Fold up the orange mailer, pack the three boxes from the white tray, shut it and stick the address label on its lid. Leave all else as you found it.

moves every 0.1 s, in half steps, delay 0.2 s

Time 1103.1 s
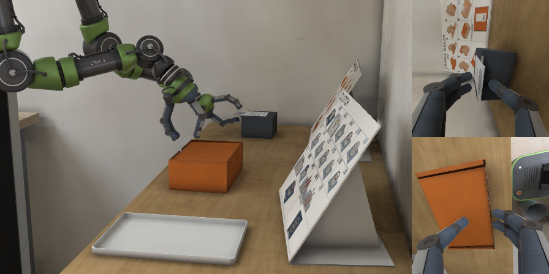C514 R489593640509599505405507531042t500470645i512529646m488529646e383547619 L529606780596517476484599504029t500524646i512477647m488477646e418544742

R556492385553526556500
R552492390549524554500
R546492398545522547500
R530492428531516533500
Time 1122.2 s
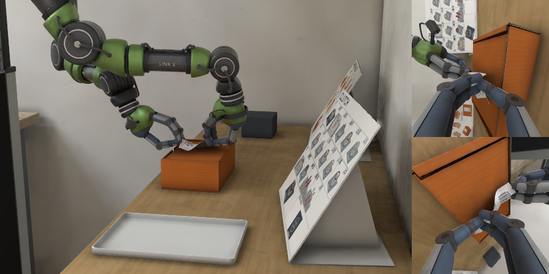C514 R508598637467579552426444538000t500497643i512507646m488504647e427530616 L483598642586541470462591514000t500503644i512495645m488495645e394548728

R498496494
R498492482
R494484466 Lt500498499
R489476450
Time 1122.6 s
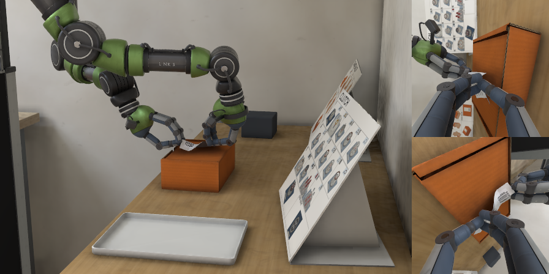C514 R508597636467579552426444538000t500497643i512507646m488504647e427530615 L483598642586541470462591514000t500504644i512495646m488495646e394548728

R483466437
R479456430
R481458441
R486472464
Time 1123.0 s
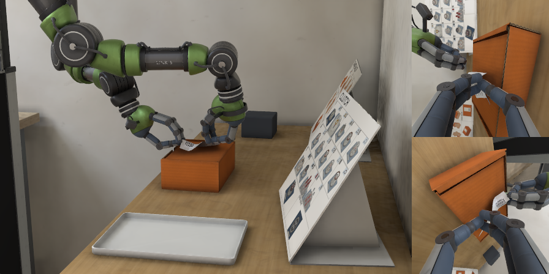C514 R506593627468579552426444538000t500497643i512507646m488504647e425532612 L483598642586541470462591514000t500504644i512495646m488495646e394548728

R493486485 Lm500500501
hold
hold
Lm500501499
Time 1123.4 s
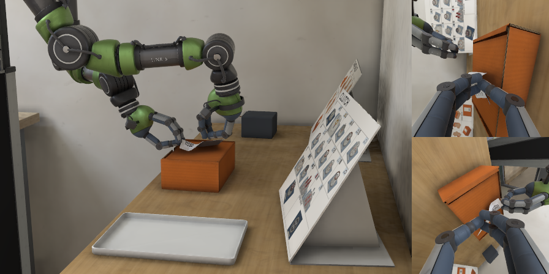C514 R505589622467579552426444538000t500497643i512507646m488504647e424533610 L483598642586541470462591514000t500504644i512495646m488494646e394548728

Lm500501499
L499494498t500499500i500501500
L502488499t500501500i500499500m500499500
L502484499t500502500i500498500m500497501
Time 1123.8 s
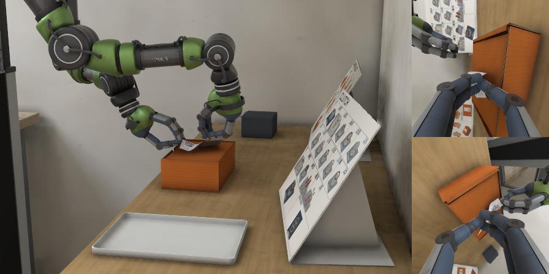C514 R505589622467579552426444538000t500497643i512507646m488504647e424533610 L483598642586541470462591514000t500504644i512494646m488494646e394548728

L500482500t500504500i500496500m500496501
L500484500t500505500i500495500m500495500
L500486500t500510500i500493500m500493500
Lt500511501
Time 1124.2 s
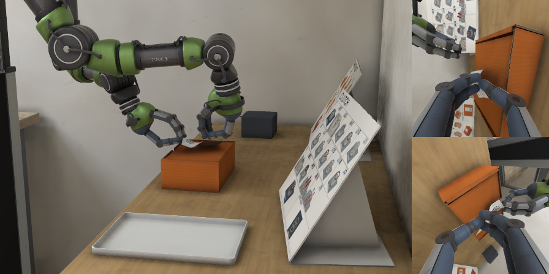C514 R505589622467579552426444538000t500497643i512507646m488504647e424533610 L483595642586541470461591514000t500507645i512491646m488491647e394548728

Lt500510501i500496501
Lt500507501
hold
hold
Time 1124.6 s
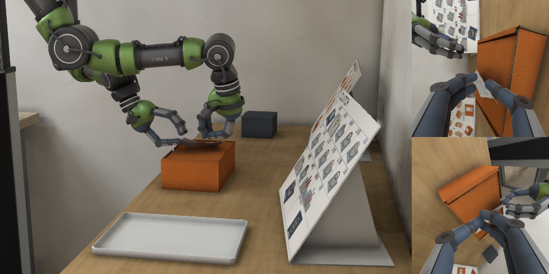C514 R505589622467579552426444538000t500497643i512507646m488504647e424533610 L483594642586541470462591514015t500519645i512486647m488486647e394548728

hold
Lt500499500
L496496498511502498500t500498500
L493492497522508497500t500497500
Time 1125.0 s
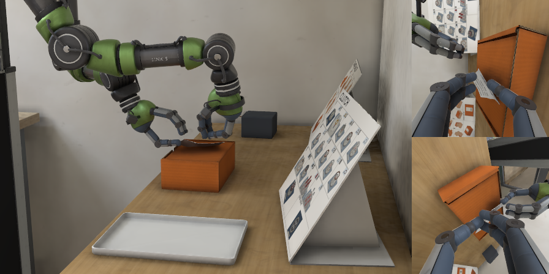C514 R505589622467579552426444538000t500497643i512507646m488504647e424533610 L483594642586541470462591514017t500520646i512485647m488485647e394548728

L492490495531516496500t500497500
L492490495532522498500
L493492497533528500500t500498500
L493494500532534501500
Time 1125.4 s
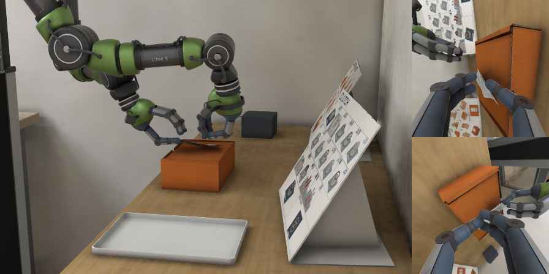C514 R505589622467579552426444538000t500497643i512507646m488504647e424533610 L483594641585543470464589527014t500517646i512485647m488485647e395548726

L494496502528538503500
L493498504524540504500t500499500
L493498504519538504500
L493500504515536505500
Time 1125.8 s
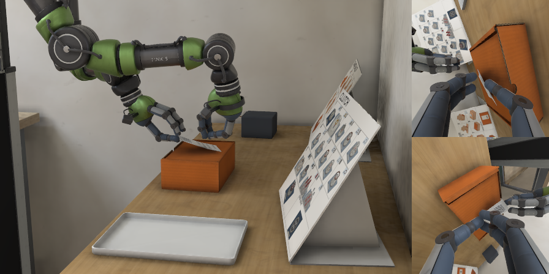C514 R505589622467579552426444538000t500497643i512507646m488504647e424533610 L482593641577551461472582550013t500516646i512485647m488485647e396548726

L495500503509532503500
L497500502505528504500
L498498504501518502500
hold
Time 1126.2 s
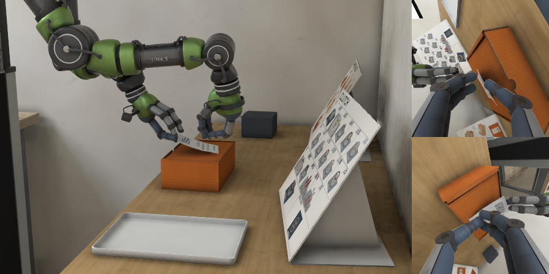C514 R505589622467579552426444538000t500497643i512507646m488504647e424533610 L481593641568555452480577560012t500515646i512485647m488485647e395548727

L498498501
hold
hold
Lt500501500
R498498504
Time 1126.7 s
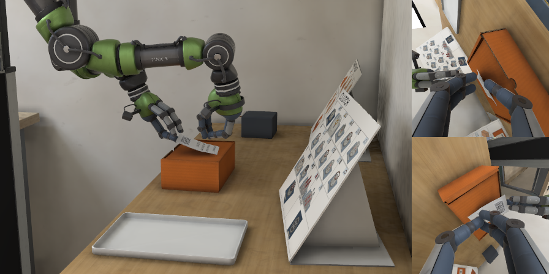C514 R505589622467579552426444538000t500497643i512507646m488504647e424533610 L481593641565556448483577561012t500515646i512485647m488485647e394548727

R502500513 L497502502499504498500
R503502527 L498504504495506496500
R507504541 L499508506494510494500
R508508549 L499508506492512491500
R510514556 L499508506492512491500
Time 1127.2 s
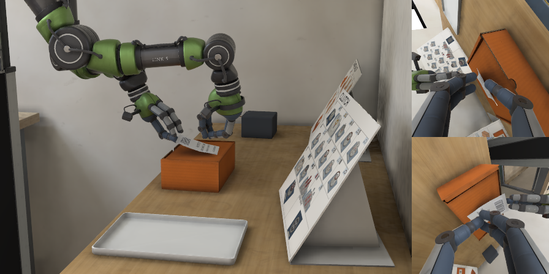C514 R505590624467579552426444538000t500497643i512507646m488504647e424532611 L481594641564554446485578561013t500516646i512485647m488485647e393548729

R512520555 L499508506490512492500
R510524548 L498510504
R506528539 L499508503
R503528527 L500506500499502498500
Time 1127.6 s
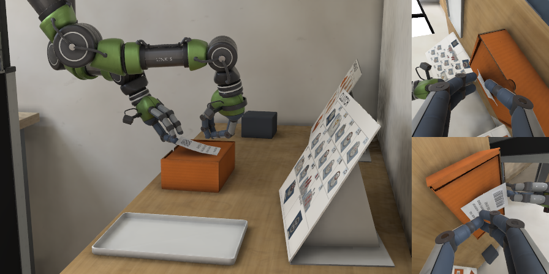C514 R507592633467579552426444538000t500497643i512507646m488504647e427531615 L481595642563549439493581558013t500516646i512485647m488485647e391547731

R501526516
R499516510 Lt500499500
R499508506
hold
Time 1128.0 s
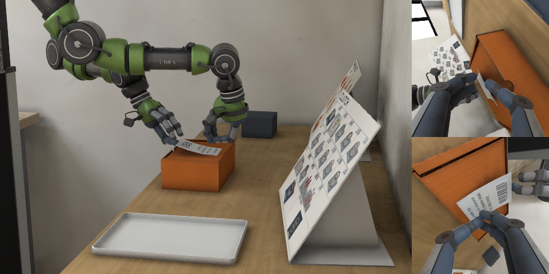C514 R508596637467579552426444538000t500497643i512507646m488504647e428530616 L481596642562548438494582557013t500516646i512485647m488485647e390547731

hold
hold
R497510499
R497522499
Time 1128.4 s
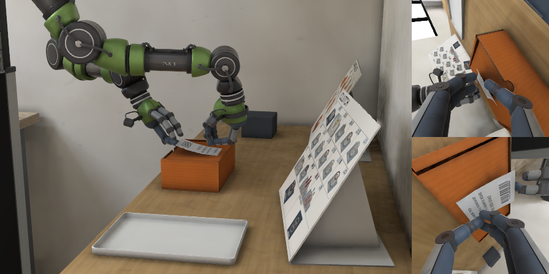C514 R508598638467579552426444538000t500497643i512507646m488504647e428530616 L481596642562548438494582557012t500515646i512485647m488485647e390547731

R497530499 Lt500501500
R497530499
R497526499
R497520499t500499501 Lt500500499
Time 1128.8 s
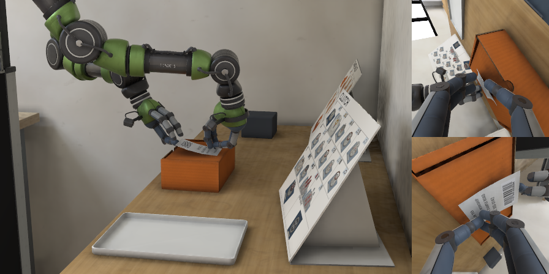C514 R508600638467579552426444538000t500497643i512507646m488504647e428530616 L481596642562548438494582557012t500515646i512485647m488485647e390547731

R496520501t500501501i500495499m500497499 L498500501
R494516502t500500501m500496498
R492502503 Lt500499500
R491490504t500499501m500495498 L500500500
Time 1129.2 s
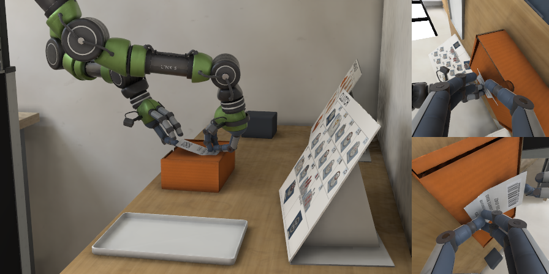C514 R509602638467579552426444538000t500500642i512510646m488505647e430528616 L481596642562547438494582557014t500516645i512485647m488485647e391547731

R484484505t500500501
R479480504
R473488506t500501500
R473500506t500503499i500496498m500494497
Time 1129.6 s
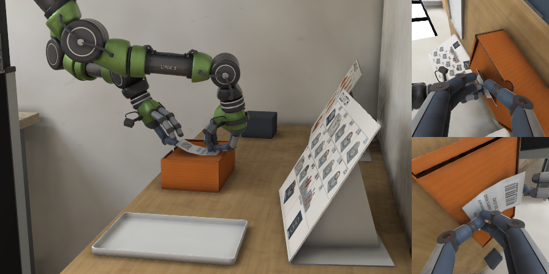C514 R508602638467579552427444538000t500499643i512507646m488504647e429530616 L481597642562548438494582557013t500516645i512485647m488485647e390548731

R479514504i500495498
R489520502t500504499m500493497
R496522501t500503499
R497520499t500501500i500497499m500496498
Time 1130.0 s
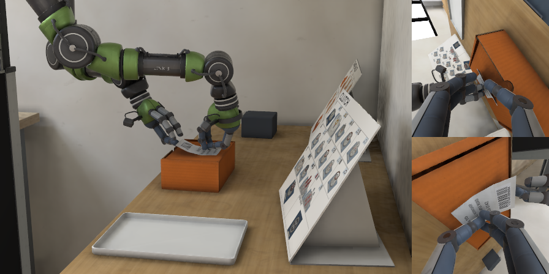C514 R504601639467579552426444538000t500499643i512507646m488504647e424533616 L481596642562548438494582557013t500515645i512485647m488485647e390547731

Rt500498501i500497499m500497499
R494516502t500499500i500495499m500496498
R492502503t500501500i500494498m500494497
R489490502
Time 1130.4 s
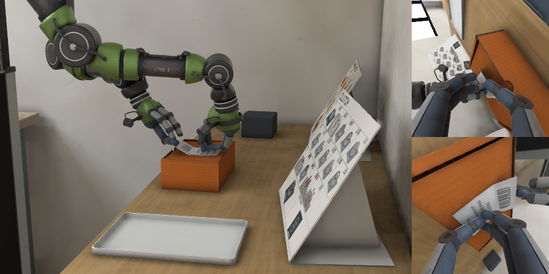C514 R505602639467579552426444538000t500500643i512510646m488505647e425532616 L481596642562548438494582557013t500515645i512485647m488485647e390547731

R482480505
R477474505t500501500 L500498500
R473484506i500496499
R473498506i500495498 L497500499t500501501
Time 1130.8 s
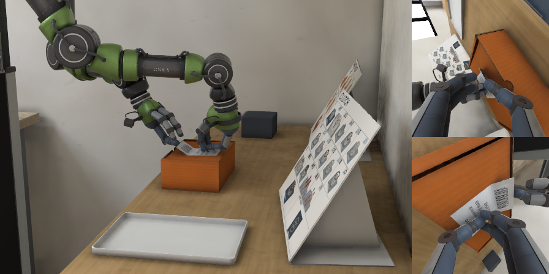C514 R504602639467579552427444538000t500500643i512507646m488504647e423533616 L481596642562548438494582557012t500515645i512485647m488485647e390548731

R479516504t500502499
R489524502i500495498m500494497 L500502500
R496528501
R498526501t500501500i500497499m500495498
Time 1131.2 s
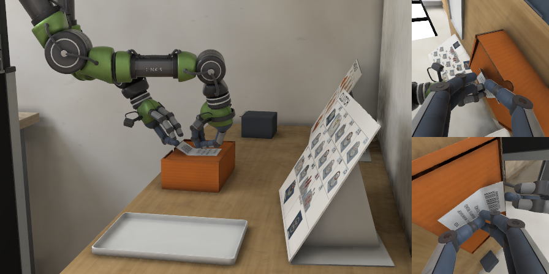C514 R499601640467579552426444538000t500500643i512507646m488504647e419536617 L481596642562548438494582557013t500516646i512485647m488485647e390547731

R497524502t500500501
R494526502t500500501i500494499
hold
Rt500499500
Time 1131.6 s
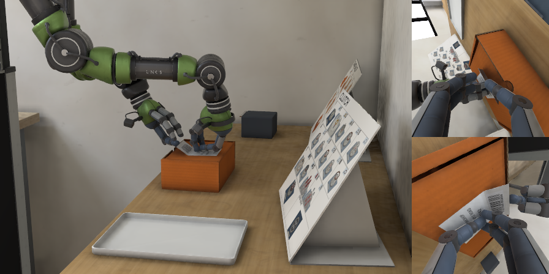C514 R500603640467579552426444538000t500501643i512510646m488505647e420535617 L481597642562548438494582557013t500516646i512485647m488485647e391547731

R492524503
hold
hold
hold
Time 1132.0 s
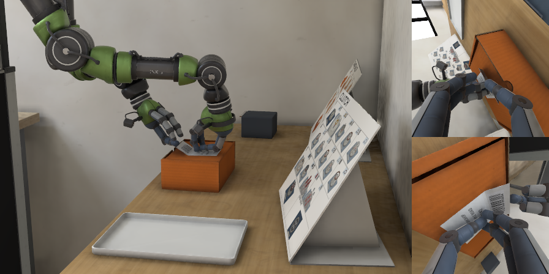C514 R500603640467579552427444538000t500502642i512512646m488506648e421535617 L481597642562548438494582557013t500516646i512485647m488485647e391547731

hold
hold
L502500499
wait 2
L498498501
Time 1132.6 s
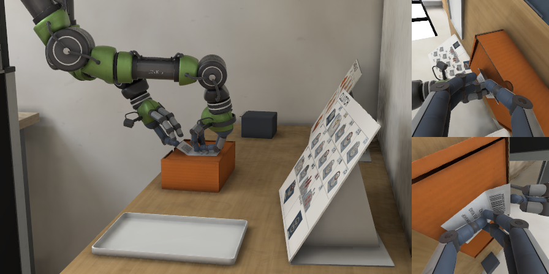C514 R500603640467579552427444538000t500502642i512512646m488506648e421535617 L481597642562548438494582557013t500516646i512485647m488485647e391547731

L496494501
L492492503
L488490503
L486490504
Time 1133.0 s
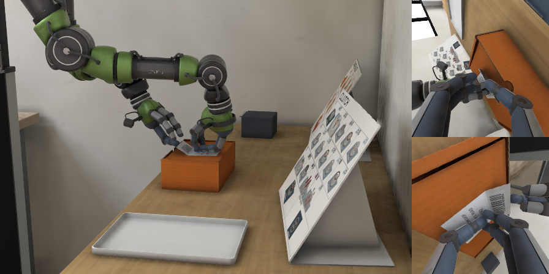C514 R500603640467579552427444538000t500502642i512512646m488506648e421535617 L481596642562548438494582557013t500516646i512485647m488485647e390547731

L486490504
L489492502
L494496502
hold
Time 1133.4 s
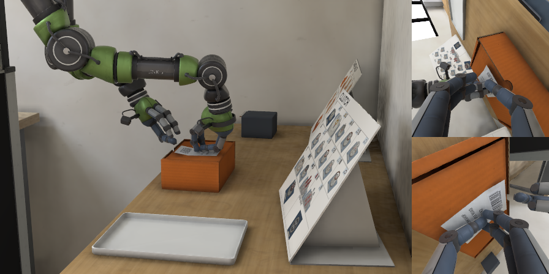C514 R500603640467579552427444538000t500502642i512512646m488506648e421535617 L478595643562548438494582557013t500516646i512485647m488485647e389547733

hold
hold
R491512504 L491494508
R489500505 L481488519
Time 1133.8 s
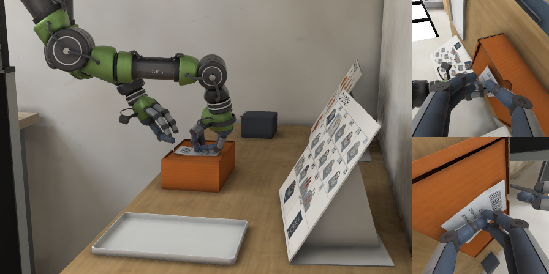C514 R500603640467579552427444538000t500502642i512512646m488506648e421535617 L478594643562548438494582557013t500516646i512485647m488485647e389547733

R489488505 L475480538
R486478504 L475476554
R478472507501500497500 L480474575
R469468508t500500501 L488474591
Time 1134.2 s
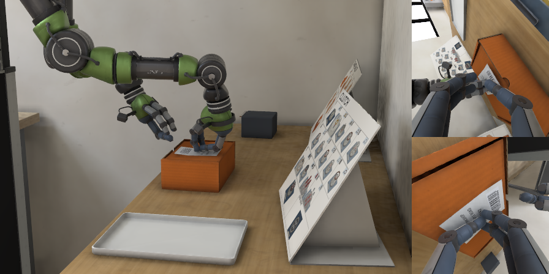C514 R499602640467579552427444538000t500500643i512508647m488505647e419536617 L476592646562548438494582557013t500516646i512485647m488485647e385546738

R456478509t500501500 L499474605
R452488510 L508474612
R454502511t500500499m500496498 L516474613
R462514508 L520474608
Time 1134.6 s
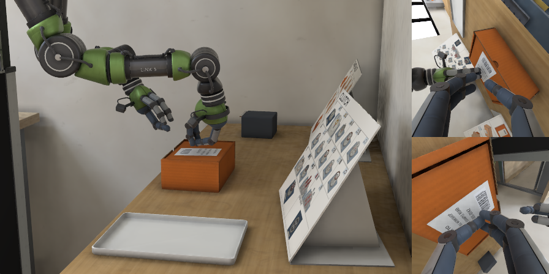C514 R494598641468579552426445538000t500499644i512507647m488504647e412539617 L474588662562548438494582557013t500516646i512485647m488485647e374543743

R474524505t500499500i500497499m500497498 L522478596
R487530502t500499501i500498499 L520482578
R494532502 L511488550
R497528499m500498499
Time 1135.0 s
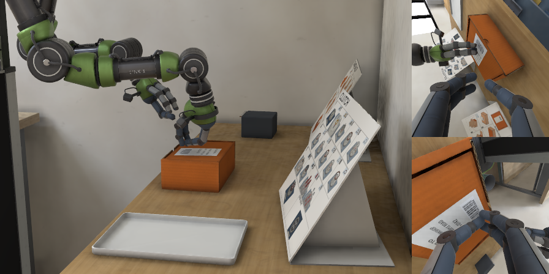C514 R489600642468579552426444538000t500499643i512506646m488504647e408541617 L477584677562548437494582557013t500516646i512485647m488485647e365541739

R497518499t500499500
R496516501t500501500i500495499m500495498
hold
Rt500501501m500494498
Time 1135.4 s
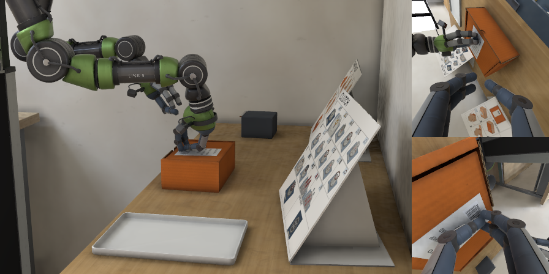C514 R489603642468579552426444538000t500500643i512509646m488505647e408541617 L479583684562548438494582557013t500516646i512485647m488485647e363541735

Rt500501500
Ri500494498
L500500500
hold
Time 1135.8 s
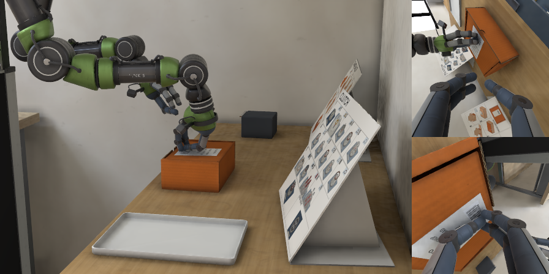C514 R489603642467579552426444538000t500501643i512510647m488505647e409541617 L479583684562548438494582557013t500516646i512485647m488485647e363541735

R494504502t500497501i500496499m500497498 Lt500507500i500492500m500492500
R494486502t500483504i500507501m500510500 Lt500516500i500484500m500484500
R488462493t500472503i500519501m500523500 Lt500518500i500481500m500481500
R481436474t500467503m500528500 Lm500486500
R472426456t500471501i500520500m500523500
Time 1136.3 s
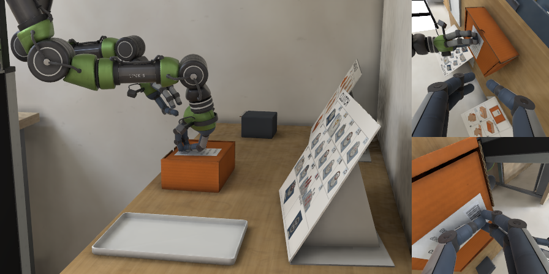C514 R489602642467579552426444538000t500496643i512511647m488508647e408541617 L479583684562548438494582557032t500525646i512476647m488476647e363541735

R468432447t500483499i500512499m500513499
R467444445t500494499
R470452446t500499500
R469456444
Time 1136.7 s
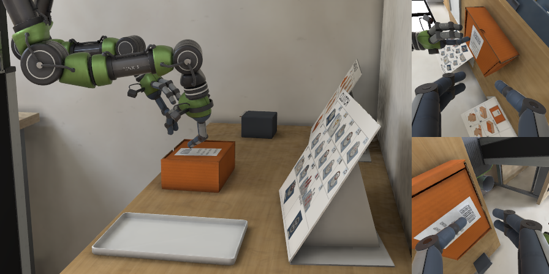C514 R485591636468579552426445538052t500464645i512533647m488533647e403543615 L479583684562548438494582557052t500535646i512466647m488466647e363541735

R465462442
R462466441t500501500
R461468440
R455472434
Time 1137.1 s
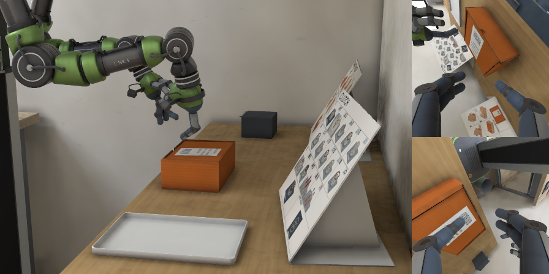C514 R480584626468579552426445538053t500464646i512535646m488534647e399544613 L479583684562548438494582557052t500535646i512466647m488466647e363541735

R450478423
R454484430
R470492453
hold
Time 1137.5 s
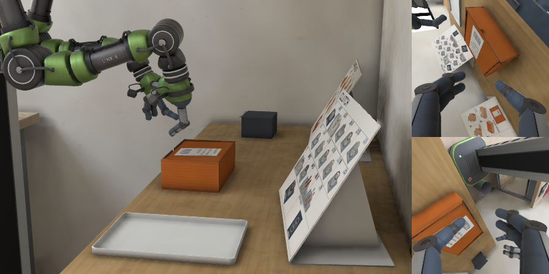C514 R473580615468579552426445538053t500464645i512535646m488535647e395545611 L479583684562548438494582557052t500535646i512466647m488466647e363541735

hold
hold
hold
hold
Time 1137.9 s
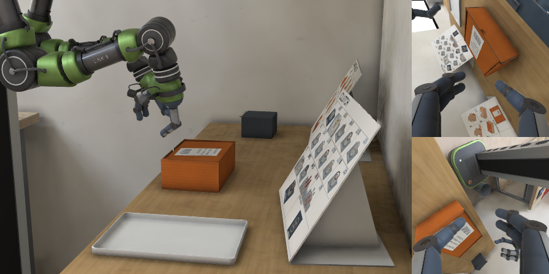C514 R470579611468579552426444538053t500464645i512535646m488535647e394545610 L479583684562548438494582557052t500535646i512466647m488466647e363541735

hold
L496498501
hold
hold
hold
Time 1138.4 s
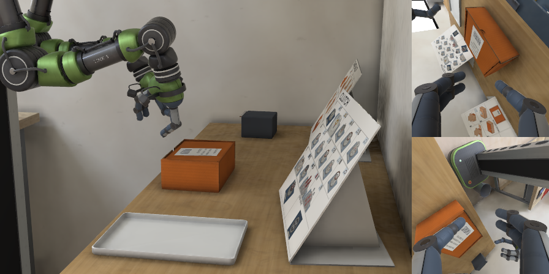C514 R470579611467579552426444538053t500464645i512535646m488535647e394545610 L479583684562548438494582557052t500535646i512466647m488466647e363541735

hold
hold
hold
hold
